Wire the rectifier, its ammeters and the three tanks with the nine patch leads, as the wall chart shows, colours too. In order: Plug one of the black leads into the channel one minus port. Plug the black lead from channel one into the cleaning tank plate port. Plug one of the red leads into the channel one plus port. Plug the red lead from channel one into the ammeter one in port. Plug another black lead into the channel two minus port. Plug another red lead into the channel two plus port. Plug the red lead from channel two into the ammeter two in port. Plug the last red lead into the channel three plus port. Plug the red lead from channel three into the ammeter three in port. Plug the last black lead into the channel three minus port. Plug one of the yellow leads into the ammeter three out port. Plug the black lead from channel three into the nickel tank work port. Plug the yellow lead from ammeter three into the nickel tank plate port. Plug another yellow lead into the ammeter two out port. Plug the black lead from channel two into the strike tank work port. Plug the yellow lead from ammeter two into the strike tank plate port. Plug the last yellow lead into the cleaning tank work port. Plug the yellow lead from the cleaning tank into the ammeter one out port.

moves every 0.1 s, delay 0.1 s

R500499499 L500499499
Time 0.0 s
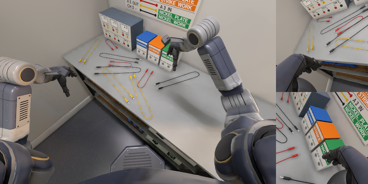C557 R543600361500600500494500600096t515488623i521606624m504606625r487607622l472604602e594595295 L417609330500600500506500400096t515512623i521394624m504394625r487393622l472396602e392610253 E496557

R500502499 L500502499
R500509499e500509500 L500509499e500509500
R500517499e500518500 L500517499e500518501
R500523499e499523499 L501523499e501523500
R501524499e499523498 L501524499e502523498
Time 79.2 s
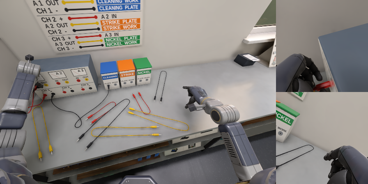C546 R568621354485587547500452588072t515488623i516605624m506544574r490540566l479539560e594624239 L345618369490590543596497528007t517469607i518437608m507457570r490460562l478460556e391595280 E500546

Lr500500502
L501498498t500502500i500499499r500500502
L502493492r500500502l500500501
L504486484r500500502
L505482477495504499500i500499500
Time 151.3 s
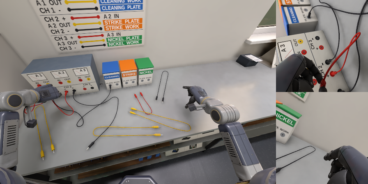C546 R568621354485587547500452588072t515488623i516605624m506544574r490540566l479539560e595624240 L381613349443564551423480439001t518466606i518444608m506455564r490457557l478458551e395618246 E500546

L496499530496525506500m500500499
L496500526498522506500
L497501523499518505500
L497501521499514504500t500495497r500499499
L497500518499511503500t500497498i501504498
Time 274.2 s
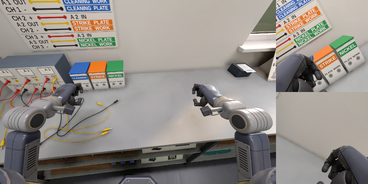C546 R567603338485587548500452588010t517529606i518565608m507544574r490540566l479539560e588628239 L430602340515587548500548412010t517471606i518435608m506457574r490460566l478461559e407627240 E500546

L511514508497495498500
L516521513493491495500
L518526516491487492500
L519527516490484490500
L520527516490482488500
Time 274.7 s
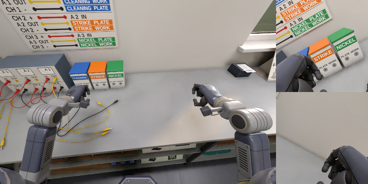C546 R567603338485587548500452588010t517529607i518565608m507544574r490540566l479539560e588628239 L436612345515590541516539409010t517471606i518435608m506457574r490460566l478461559e412630246 E500546

L519526516491481487500
L519526515491481486500e507499522
L519526515493481485500e508499520
L518525515495481486500
L517523514496484488500
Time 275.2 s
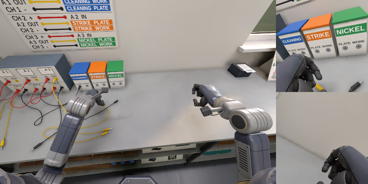C546 R567603338485587548500452588010t517529606i518565608m507544574r490540566l479539560e588628239 L447627354526591532554514417010t517471606i518435608m506457574r490460566l478461559e418630258 E500546

L515521512498487490500
L512517510499491493500
L509513506500495496500
L504506503
hold
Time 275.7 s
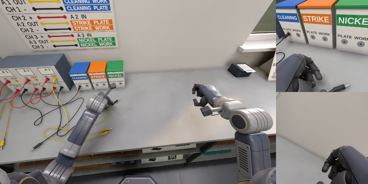C546 R567603338485587548500452588010t517529607i518565608m507544574r490540566l479539560e588628239 L455638360533588535572500431010t517471606i518435608m506457574r490460566l478461559e423631263 E500546

L500499499500500500500
hold
L500500500
L503504503
L507508506
L509512509
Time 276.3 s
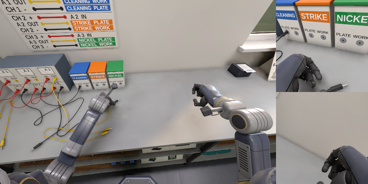C546 R567603338485587548500452588010t517529607i518565608m507544574r490540566l479539560e588628239 L457640362533588535572500431010t517471606i518435608m506457574r490460566l478461559e423630265 E500546

L510514510
L508514507
L505512504e499499503
L503509502e498499501
L501506501
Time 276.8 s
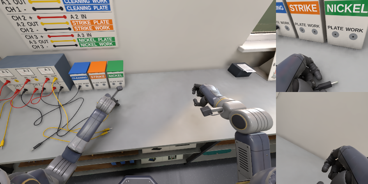C546 R567603338485587548500452588010t517529607i518565608m507544574r490540566l479539560e588628239 L461647366533588535572500431010t517471606i518435608m506457574r490460566l478461559e424630267 E500546

L500505500
hold
L500502499t500500501
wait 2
Lt500496501i500505500
hold
Lt500496500
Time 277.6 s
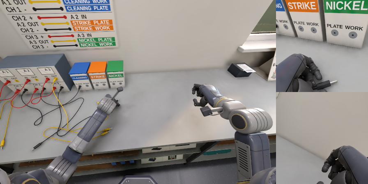C546 R567603338485587548500452588010t517529606i518565608m507544574r490540566l479539560e588628239 L461648367533587535572500431009t518471606i518435608m506457574r490460566l478461559e424630267 E500546

Li501505500
Lt499498500i500505500
Li500505500
Lt499497500i500505500
Lt500500499i500501499
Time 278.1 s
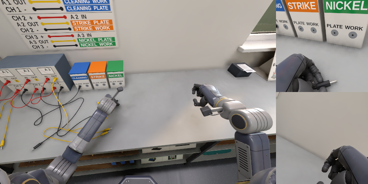C546 R567603338485587548500452588010t517529606i518565608m507544574r490540566l479539560e588628239 L461648367533587535572500431002t518466606i518442608m506457574r490460566l478461559e424630267 E500546

Lt500498498i501503498m500500499r500500498l501499499
Lt500496497i501505497m501500497r500500497l501499497
hold
Lt500495498i501505498m500500497r500500497
Li501505498m500500497r500500497l500500498
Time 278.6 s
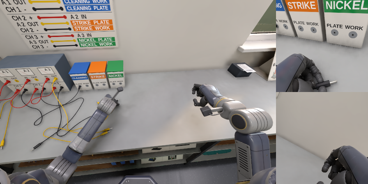C546 R567603338485587548500452588010t517529606i518565608m507544574r490540566l479539560e588628239 L461649367533587535572500431000t518465605i519444607m507457571r490460564l479460557e424630266 E500546

Lm500500497l500500498
Lm500500497r500500497l500500498
L499498499m500500497l500499498
L499492499m500500497r500499497l500499498
L497485500t500496499i500505498m500500497l500499498
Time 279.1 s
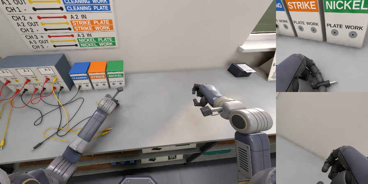C546 R567603338485587548500452588010t517529606i518565608m507544574r490540566l479539560e588628239 L461648367533588535572500431000t518465605i519444607m506457567r490460560l479460554e424630266 E500546

L494480500t500498500i500503499m500499498r500499498l500499498
L494476502499497499500t500499500i500502499r500498499
L498474506497491497500m500499501r500499500l501500501
L507478509495485495500m500500502r500499501
L515486510494480494500r500500502
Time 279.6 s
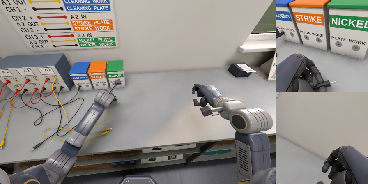C546 R567603338485587548500452588010t517529607i518565608m507544574r490540566l479539560e588628239 L460637368533588535576497436001t518466606i519443608m506456564r490458557l478459552e423626274 E500546

L518495511494477492500t501497499i501503499e519481536
L516502514494475491500t501497498i501504498r499500500
L512506517495474490500t501496498m500499499r500499498l500500499
L507507518496474490500t500495498i500505498m500499498
L503505518497477491500r500499498l500499498
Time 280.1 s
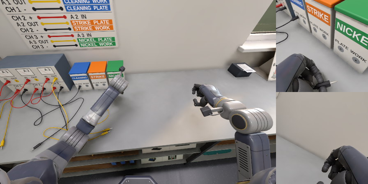C546 R567603338485587548500452588010t517529607i518565608m507544574r490540566l479539560e588628239 L468636377530586540595476481001t518465606i519444607m506455565r490458558l479459553e437615294 E500546

L502504518499480492500t501494498m500500498
L500503517500483493500t501493497i501506497r499500499
L499502517500487494500
L498501516500492496500t501495498
L498500513t501497499i501504499
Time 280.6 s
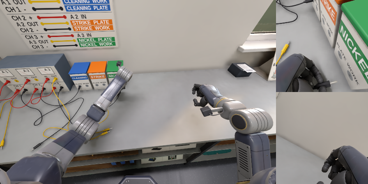C546 R567603338485587548500452588010t517529607i518565608m507544574r490540566l479539560e588628239 L469638388527584548592463513000t518465606i519444608m507455563r490457556l478458551e445607302 E500546

L499499508i501503499m500500501r500500501l500501501
L499499503m500500502
L499499500m500501503r500501502l501501502
hold
hold
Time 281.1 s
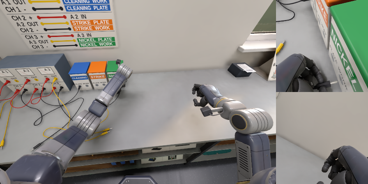C546 R567603338485587548500452588010t517529607i518565608m507544574r490540566l479539560e588628239 L468638391527584548592462514001t518465606i519444608m507455565r490458558l478459552e446605303 E500546

hold
hold
L498500499
hold
L499499499
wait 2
L500498501500496500500
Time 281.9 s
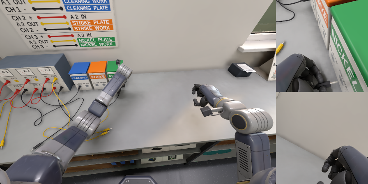C546 R567603338485587548500452588010t517529606i518565608m507544574r490540566l479539560e588628239 L468638391527584548592463514000t518465606i519444608m507456566r490458559l479459553e446605303 E500546

L501498502500494500500
L501499502500496500500
L499499502
L498499503
L499500502
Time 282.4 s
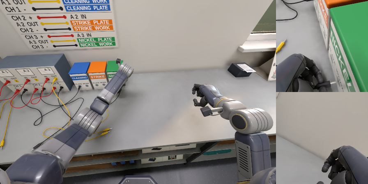C546 R567603338485587548500452588010t517529607i518565608m507544574r490540566l479539560e588628239 L468638393524584549591463520000t518465606i519444608m507456566r490458559l479459553e448603304 E500546

L499499501
L499499501
hold
hold
hold
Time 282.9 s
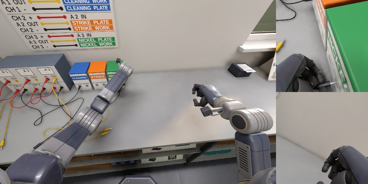C546 R567603338485587548500452588010t517529607i518565608m507544574r490540566l479539560e588628239 L468638394524584549591463520000t518465606i519444608m507456566r490458559l479459553e448602305 E500546

L499499500t501495498i501506497m500500501r500500501l500500501
L499499502499500500500t501491495i501509494
L500499502t502489494i502511493m500499499r500499499l500500499
L499499502t502486493i502513492m500499498r500499498
L499499503t502484491i503515490m500500497r500499497l500499498
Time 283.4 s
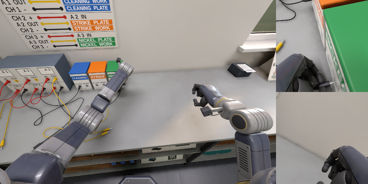C546 R567603338485587548500452588010t517529606i518565608m507544574r490540566l479539560e588628239 L468638395524584548591463520000t518465606i520444608m507455566r490458558l478459553e449600306 E500546

L499498504t503482490i502517488m500500498
L499498504t504480488i503519486l500499499
L499499503t505478486i504521484m500499499
L498499503t505477485
L498499503
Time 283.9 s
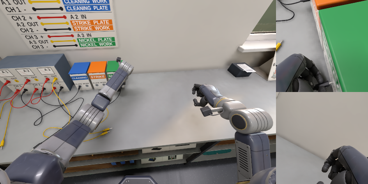C546 R567603338485587548500452588010t517529606i518565608m507544574r490540566l479539560e588628239 L468638396524584548591463520000t517464606i518444608m507455563r490457557l478458551e450599307 E500546

L498499504
L498499505
L497499506
L497499507
L497499507
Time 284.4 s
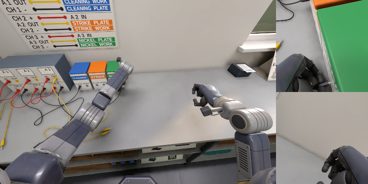C546 R567603338485586548500452588010t517529606i518565608m507544574r490540566l479539560e588628239 L468638397524584548591463520000t516463606i518443609m507455563r490457556l478458551e451598308 E500546

L497500507
L497499508t506479487i505522483
L497499508t504479486
hold
hold
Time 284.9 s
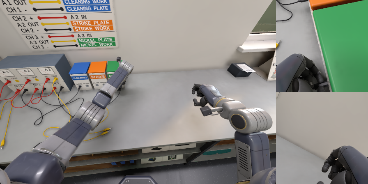C546 R567603338485587548500452588010t517529606i518565608m507544574r490540566l479539560e588628239 L468638399524584548591463520000t515463605i519443609m507455563r490457556l478458551e451596308 E500546

hold
L498499501501500501500
L498499498
L499499497501500500500
L499499496
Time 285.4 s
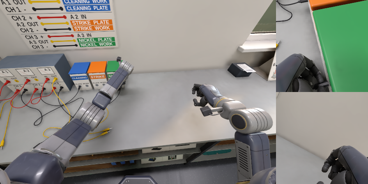C546 R567603338485587548500452588010t517529606i518565608m507544574r490540566l479539560e588628239 L468638398523584549591463519000t516463606i519444609m507455563r490457556l478458551e451597307 E500546

L499499496
L499499496t504481487i504520485r500499499
Lt504479485i505522483
hold
L499499498
hold
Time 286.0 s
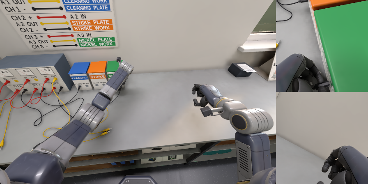C546 R567603338485587548500452588010t517529606i518565608m507544574r490540566l479539560e588628238 L468638397523584549591463519000t517464606i519444609m507455563r490456556l478458551e450598306 E500546

hold
hold
L499499499
hold
hold
hold
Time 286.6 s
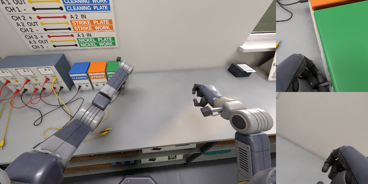C546 R567603338485587548500452588010t517529607i518565608m507544574r490540566l479539560e588628238 L468638398523584549591463519000t516464606i518444609m507455563r490456556l478458551e450598307 E500546

Lt504479486i505521484
Lt501489494i502511494
Lt500501500i500501500
Lt500502500i500499500
Lt501503500i500497500
Lt500504500i499496499
Lt500506502i499493499m500501503r500502502l500501502
Lt500503500i499495499m500500506r500501503l500501503
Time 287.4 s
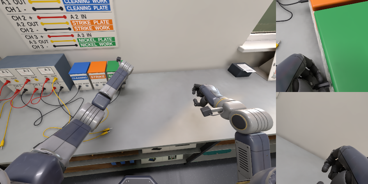C546 R567603338485587548500452588010t517529607i518565608m507544574r490540566l479539560e588628238 L468638398523584549591463520006t516468607i518439609m507455563r490457556l478458551e450598307 E500546

Lt501501500m500500506r500502507l501502505
Lt501499499i500500499m500500506r500500504l501501503
Li500501500m500501505r500501503
Lm500501504r500500502l501501503
hold
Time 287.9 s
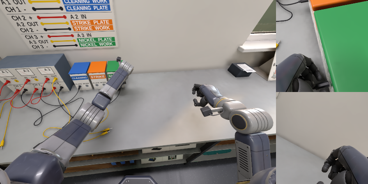C546 R567603338485587548500452588010t517529607i518565608m507544574r490540566l479539560e588628239 L468638398523584549591463520008t517469606i518437608m507456572r490459562l478460556e451598307 E500546

Lt500501500i500499500m500500502r500500502
L500496493t500502500i500498500r500500502l500500502
L500490486
L500483477499503501500r500501501
L500477469498509504500r500501501
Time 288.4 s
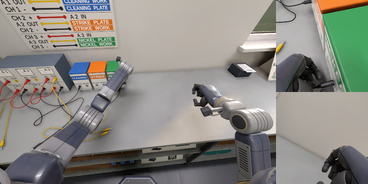C546 R567603338485587548500452588010t517529606i518565608m507544574r490540566l479539560e588628238 L468634392524584548592464518010t517471606i518435608m507456574r490459565l479461560e448602305 E500546

L498476465497516508500
L495478464496523511500
L491481466496526512500
L487484469497527513500e472510488
L484485473498527514500e469508488
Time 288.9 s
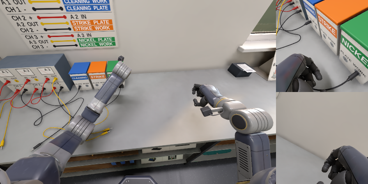C546 R567603338485587548500452588010t517529606i518565608m507544574r490540566l479539560e588628239 L465623375524590535597481484010t517471606i518435608m507456574r490460566l479461560e439609299 E500546

L482486475499527514500e470507486
L482487477501527514500e471508483
L482486479502526513500e470508481
L481486479503525513500e470507478
L480486480505525512500e470508473
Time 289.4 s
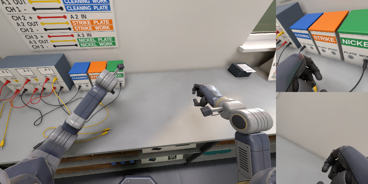C546 R567603338485587548500452588010t517529607i518565608m507544574r490540566l479539560e588628239 L455616362514595527578506438010t517471606i518435608m507456574r490460566l479461560e422614291 E500546

L480485480506525512500
L480484480508525511500
L479484480509525510500
L479484479509525509500
L478484478510524508500e484510449
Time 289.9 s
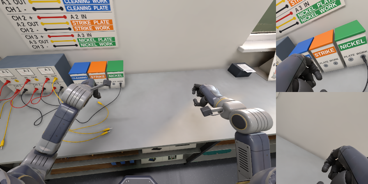C546 R567603338485587548500452588010t517529607i518565608m507544574r490540566l479539560e588628239 L444608351509593535537530412010t517471606i518435608m507456574r490460566l479461560e408620272 E500546

L478486477510522506500
L479489478508518504500
L482493482507513503500
L486499486505508502500
L490503489503505501500
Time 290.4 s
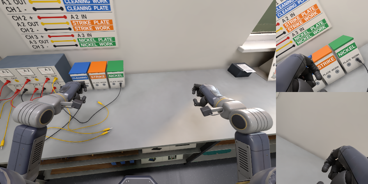C546 R567603338485587548500452588010t517529606i518565608m507544574r490540566l479539560e588628239 L433602341514587547503547412010t517471606i518435608m507456574r490460566l479461560e404625246 E500546

L494502493
L497501497500501500500
hold
hold
hold
B500504502
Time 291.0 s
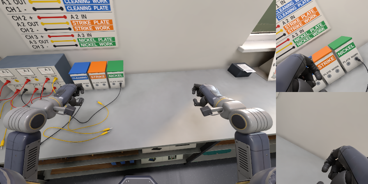C546 R567603338485587548500452588010t517529607i518565608m507544574r490540566l479539560e588628239 L431602339515587548500548412010t517471606i518435608m507456574r490460566l479461560e407627240 E500546

B500514507
B500526513
B499539519
B498549523
B498556527
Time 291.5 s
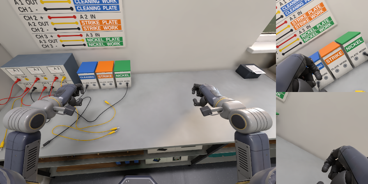C546 R566603338485586548501452588010t517529606i518565608m507544574r490540566l479539560e587628239 L430602339515587547500548412010t517471606i518435608m507456574r490460566l479461560e406627240 E500546

B498559529
B498560530
B498558529
B499553526
B499545522
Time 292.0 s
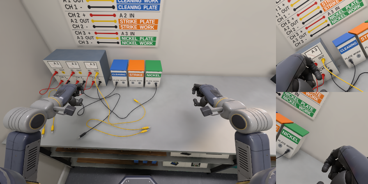C546 R567603338485587548500452588010t517529606i518565608m507544574r490540566l479539560e589628239 L431603339515587547500548412010t517471606i518435608m507456574r490460566l479461560e408627240 E500546

B499534517
B499522511
B500510505
hold
hold
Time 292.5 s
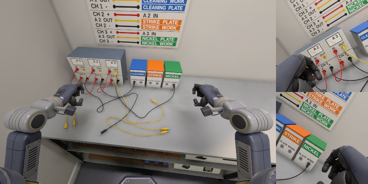C546 R568603338486587548500452588010t517529607i518565608m507544574r490540566l479539560e590628239 L432603339516587548500548412010t517471606i518435608m507456574r490460566l479461560e409627240 E500546

hold
hold
hold
hold
hold
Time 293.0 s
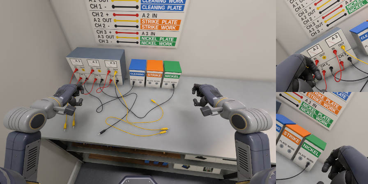C546 R567603338485587548500452588010t517529607i518565608m507544574r490540566l479539560e589628239 L431603339515587547500548412010t517471606i518435608m507456574r490460566l479461560e407627240 E500546

R494506503499502501500
R487513508497504502500
R479519514494507505500
R474524517491512507500
R471528519489515510500
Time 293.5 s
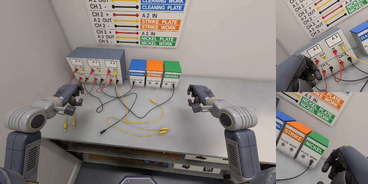C546 R561608342484588544508456590010t517529606i518565608m507544574r490540566l479539560e585629243 L431602339515587547500548412010t517471606i518435608m507456574r490460566l479461560e407627240 E500546

R471528519489517512500
R472527518490518513500
R473526518491519514500e491497528
R473526518493519515500e490497526
R473525518494518514500
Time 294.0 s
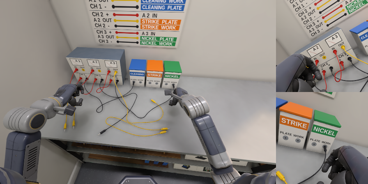C546 R545624352475592532544481588010t517529607i518565608m507544574r490540566l479539560e580630259 L431603339515587547500548412010t517471606i518435608m507456574r490460566l479461560e407627240 E500546

R475523516496515512500
R479520513498512510500
R485516509499508507500
R489511507499504503500
R495506503
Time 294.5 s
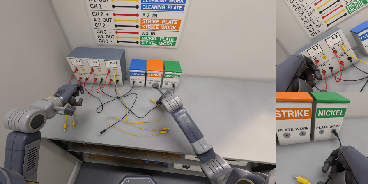C546 R532637361465588533568500573010t517529607i518565608m507544574r490540566l479539560e573629269 L431602339515587547500548412010t517471606i518435608m507456574r490460566l479461560e407627240 E500546

R499501500
hold
hold
hold
R497504503501501501500
R493509506
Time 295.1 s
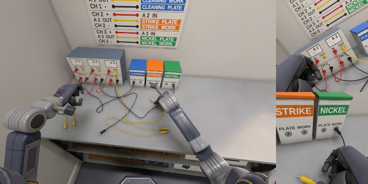C546 R531638362465588533568500573010t517529607i518565608m507544574r490540566l479539560e573629269 L431602339515587547500548412010t517471606i518435608m507456574r490460566l479461560e407627240 E500546

R490512508500501500500
R490514509500502500500
R492515507
R495513504501501500500
R497509502e500499502
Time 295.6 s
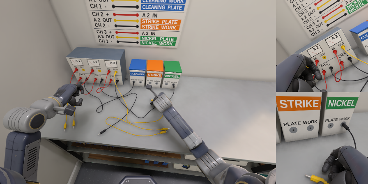C546 R526646367465587534570500571010t517529607i518565608m507544574r490540566l479539560e570629271 L431602339515587547500548412010t517471606i518435608m507456574r490460566l479461560e407627240 E500546

R498506500
R500504500
hold
R501502499
hold
